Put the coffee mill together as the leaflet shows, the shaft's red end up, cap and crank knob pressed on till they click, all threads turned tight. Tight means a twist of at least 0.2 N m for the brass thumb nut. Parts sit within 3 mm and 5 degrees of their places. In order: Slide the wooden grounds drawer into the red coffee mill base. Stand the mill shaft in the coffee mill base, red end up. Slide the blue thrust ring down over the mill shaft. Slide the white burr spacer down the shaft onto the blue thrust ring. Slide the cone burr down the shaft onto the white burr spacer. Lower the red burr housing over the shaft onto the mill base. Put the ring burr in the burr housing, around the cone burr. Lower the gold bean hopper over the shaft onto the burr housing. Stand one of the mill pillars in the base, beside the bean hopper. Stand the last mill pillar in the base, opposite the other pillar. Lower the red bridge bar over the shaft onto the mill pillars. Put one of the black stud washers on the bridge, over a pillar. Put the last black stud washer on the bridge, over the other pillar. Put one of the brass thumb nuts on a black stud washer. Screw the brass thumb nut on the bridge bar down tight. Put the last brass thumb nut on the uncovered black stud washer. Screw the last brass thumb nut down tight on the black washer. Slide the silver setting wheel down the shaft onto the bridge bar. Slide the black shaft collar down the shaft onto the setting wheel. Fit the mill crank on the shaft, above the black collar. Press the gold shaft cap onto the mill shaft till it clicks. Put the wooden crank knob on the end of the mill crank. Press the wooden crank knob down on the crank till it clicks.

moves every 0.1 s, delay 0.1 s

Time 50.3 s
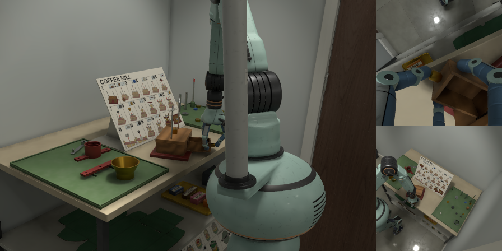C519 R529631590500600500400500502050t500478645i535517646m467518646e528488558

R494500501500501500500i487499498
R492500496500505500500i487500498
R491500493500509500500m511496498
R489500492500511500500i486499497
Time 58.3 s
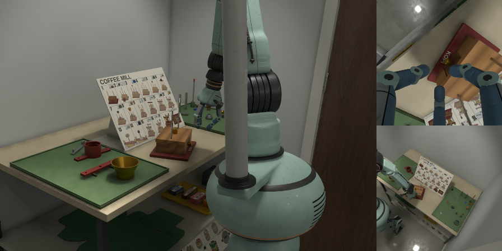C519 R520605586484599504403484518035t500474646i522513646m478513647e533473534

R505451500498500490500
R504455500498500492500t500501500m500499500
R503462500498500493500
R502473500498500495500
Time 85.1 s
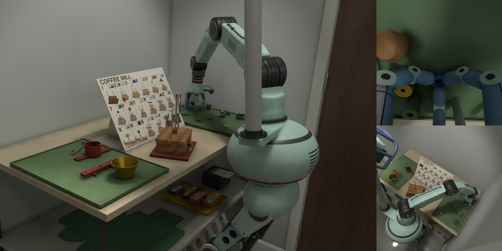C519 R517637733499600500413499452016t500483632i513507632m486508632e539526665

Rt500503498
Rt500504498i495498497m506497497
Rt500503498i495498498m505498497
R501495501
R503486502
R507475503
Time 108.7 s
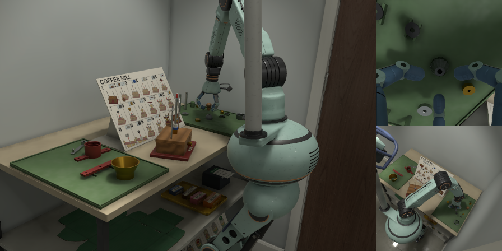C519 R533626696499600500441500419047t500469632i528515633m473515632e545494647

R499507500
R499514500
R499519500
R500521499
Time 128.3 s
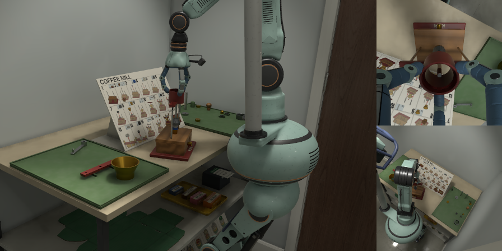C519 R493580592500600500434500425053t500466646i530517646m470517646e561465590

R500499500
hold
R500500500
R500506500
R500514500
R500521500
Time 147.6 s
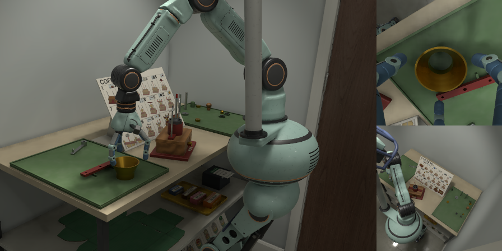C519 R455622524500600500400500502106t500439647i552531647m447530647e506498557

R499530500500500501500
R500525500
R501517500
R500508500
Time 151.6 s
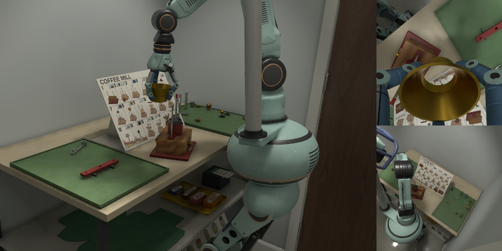C519 R480575570495600500401495515054t500464645i530516646m469516646e553467588

R523477541501503500500
R523483541501503499500
R519493536
R514504528
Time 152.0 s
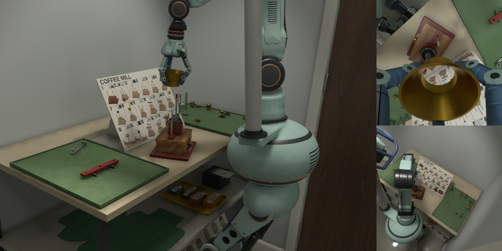C519 R490568587495600500402495519054t500464645i530516646m469516646e568465590

R509517518
R504528508
R501539502
R501546500
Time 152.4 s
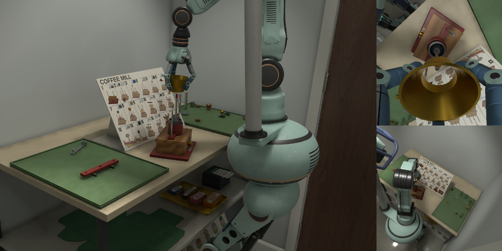C519 R492580591496600501402496519054t500465645i530516646m469516646e563465590

R501545500
R501539500500500501500
R501528500
R500518500
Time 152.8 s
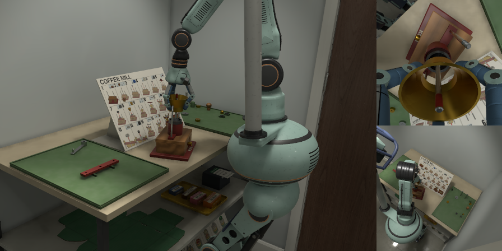C519 R492597592496600501402496519054t500465645i530516646m469516646e550468591

R500508500
Rt500505499i484496495m517495495
hold
hold
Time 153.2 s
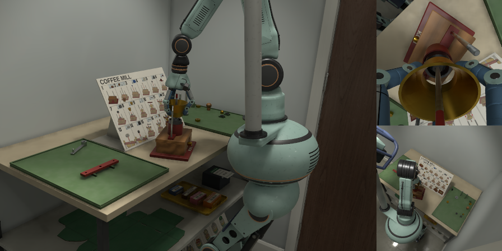C519 R492600592495600501402495519054t500464645i530516646m469516646e547468591

R500505500
R500510500
R500510500
R500507500
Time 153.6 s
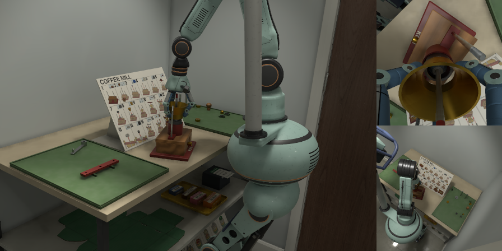C519 R492603592495600501402495519054t500465645i530516646m469516646e544469591

R500505500i483496495
R501504500
hold
R500501500
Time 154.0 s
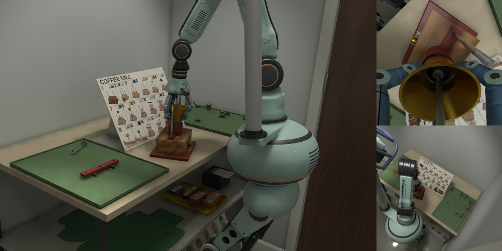C519 R492605592495600501402495519054t500465645i530517646m469516646e543470591

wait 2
R500500500t500504499i487496496m513496496
Rt500501500i496499499m504499499
Rt500499500i501501500m499501500
Rt500497500i503502500m498501500
Rt500495500i504502500m496502500
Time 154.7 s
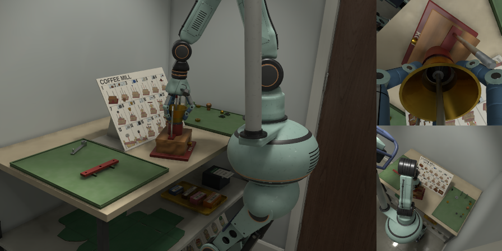C519 R492605592495600501402495519058t500463646i532518646m467517646e542470591

Rt500482500i516510500m485510500
Rt500472500i523514499m477515499
Ri518512499m482512499
Rt500492500i507505500m492505500
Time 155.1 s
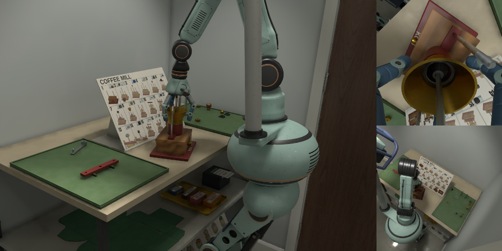C519 R492605592495600501402495519107t500437646i552530646m448530646e542470591

Rt500503500m500501500
R500499500t500505501i498499501m502499501
R500491500m502499500
R500480500
R501467499
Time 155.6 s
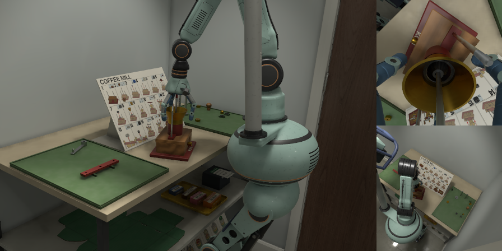C519 R492602592495600501402495519105t500440647i552530647m448530647e547468591

R500457500
R500456500
R500461500
R500472500
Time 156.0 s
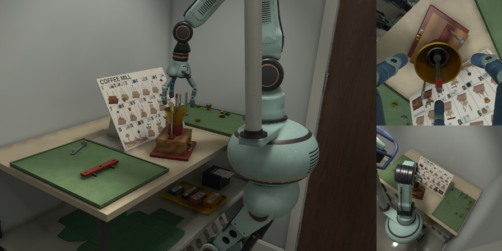C519 R493584591495600501402495519104t500440647i552530647m448530646e563465590

R499481500
R499491500
hold
hold
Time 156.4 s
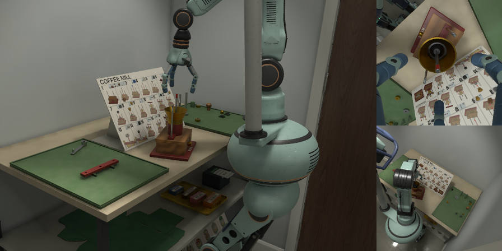C519 R493577591495600501402495519104t500440647i552530647m448530646e566465590

R500496507t500504500i496497500m506497500
R500493517t500510500i491494500m511494500
R500495530i491494500m511494500
R500499543500500499500t500508500i490495500m511494500
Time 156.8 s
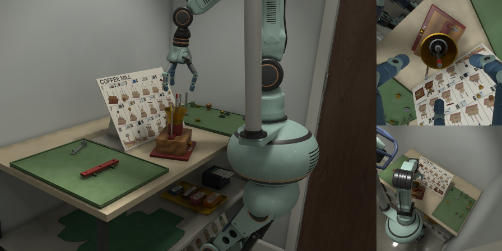C519 R493575596495600500402495519090t500447647i547527647m455526646e567465589

R500503550t500505500i490495500m510494500
R500505554t500505500i490494500m510494500
R500506554t500511500i489494500m510494500
R501507554501500499500t500512500i489494500m510494500
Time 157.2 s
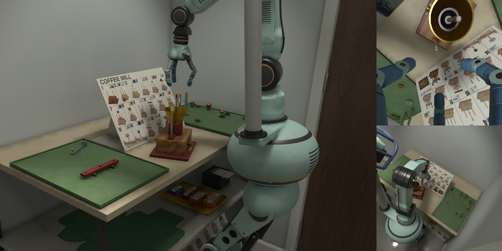C519 R493576619496600499402496519067t500454647i535520647m467519647e560466591

R501509554t500512500i489494500m510494500
R500509555t500513500i493496500m504497500
R500509554t500511500i495497500m504497500
R500509554501500499500t500506500i496498500
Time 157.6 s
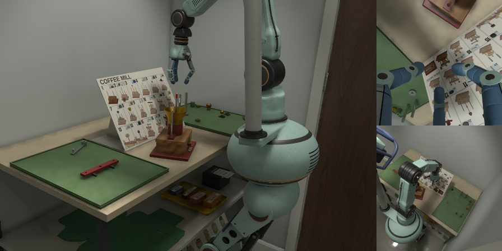C519 R493580643497600499402497519040t500471647i524514647m476513647e550469601

R500510554t500502499i496497499m504498499
R500511555t500506497i490494496m509495496
R500511554t500501500i500499500m501500500
R500511553501500499500i502501501
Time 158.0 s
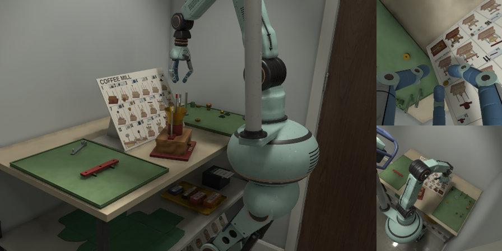C519 R493584667498600499402498519026t500477645i517510645m483510645e542475615

R500511554
R500512554m498501501
R500513553
R500514553501501499500
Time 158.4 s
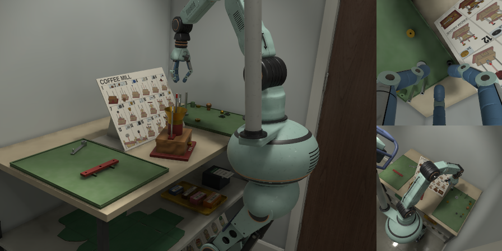C519 R493588690499600499402499519032t500476647i520512647m480512646e536486630

R500516553
R500518551
R500519544
R499519535
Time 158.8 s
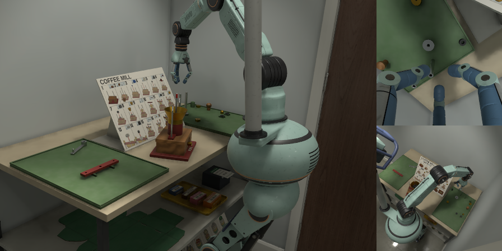C519 R494595713500600499402500519032t500476647i521512647m480512647e533500646

R499518522
R499515511
R500508504
hold
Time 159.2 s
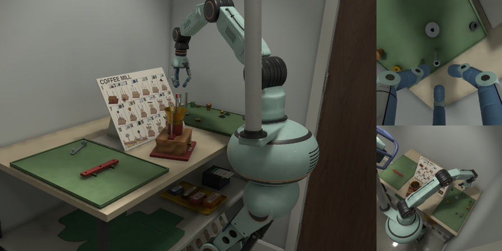C519 R494602721500600499402500519032t500476647i521512647m480512647e531507651

hold
hold
R501507499
R503514498
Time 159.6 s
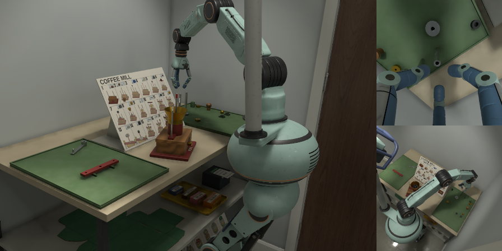C519 R494603721499600500402499519032t500476647i521512647m480512647e531507651

R503520498500499500500
R502521499
R501519499
R501513499
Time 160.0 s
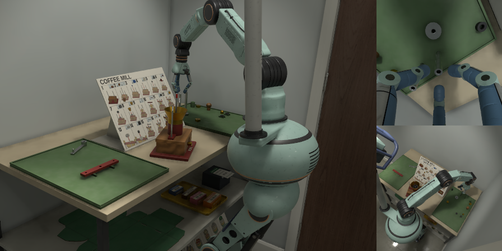C519 R495611721500600500402500519032t500476647i521512647m480512647e531510652

R500506500
hold
hold
Rt500505500i495497500m504498500
hold
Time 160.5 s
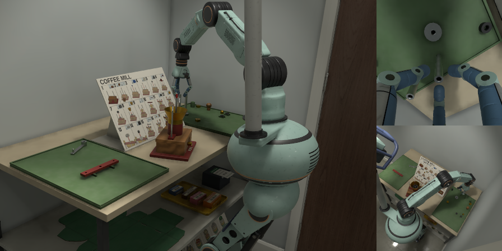C519 R495614721499600500402499519032t500476647i520512647m480512647e530511653

Rt500505500i495497500m504497500
Rt500505500i495497500m505497500
Rt500505500i495497500
Rt500505500i495497500m505498500
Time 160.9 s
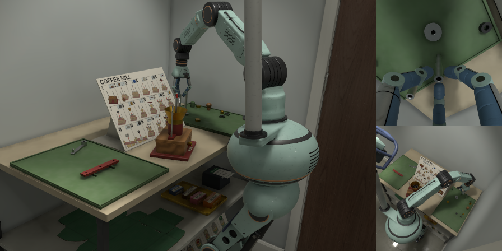C519 R495614721499600500402499519018t500483647i514508647m485509647e530511653

Rt500505500i495497500m505497500
Rt500505500i494497500m505497500
Rt500502499i497499498m502499499
Rt500505497i493496495m506496496
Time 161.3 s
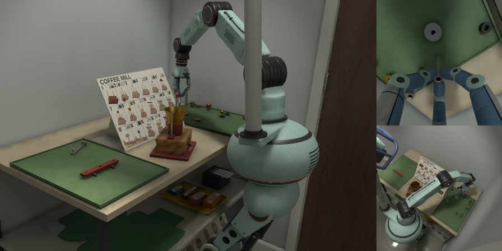C519 R495613721499600500402499519010t500487648i511506648m488507648e530511653

Rt500509495i489493492m511494493
Rt500510495i487492492m513492492
Rt500510495m512493493
hold
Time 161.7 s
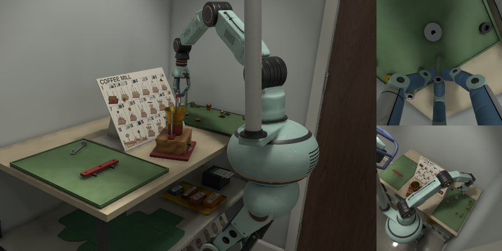C519 R495614721499600500402499519008t500487647i509506646m489506646e530511653

hold
R500490500
R500479500
R500469500
R500462497
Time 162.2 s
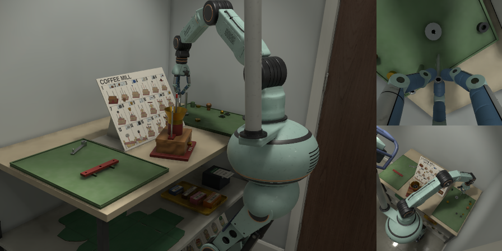C519 R495607721499600500402499519008t500487647i509506646m489506646e532507651

R500460487
R499463475500499500500
R498466464500497499500
R498470457500495499500
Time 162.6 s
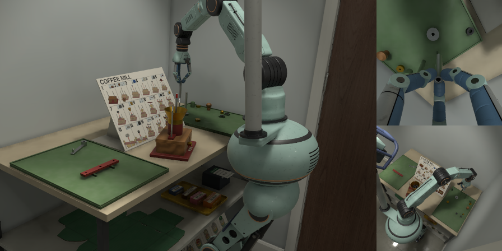C519 R495591713499600501402499517008t500487647i509506646m489506646e534494640

R498474454500495500500
R498476451499494500500i489492493
R499477450499494499500
R498479450499494499500
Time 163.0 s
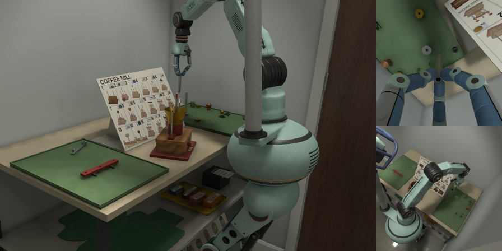C519 R494580692499600501400499509008t500487647i509505646m489506646e539481624

R498480450499494500500
R498481449499494500500
R498482449499494499500
R498482448499494499500
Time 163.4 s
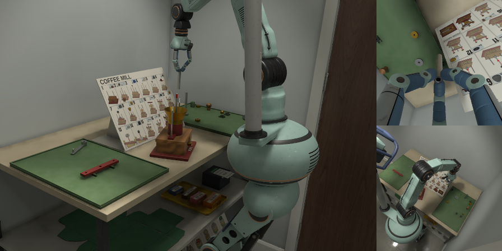C519 R493571670500600501400500500008t500487647i510505646m489507646e546472608

R497483449499494500500
R498483448499494500500
R498484449499494500500
R498484448499494500500
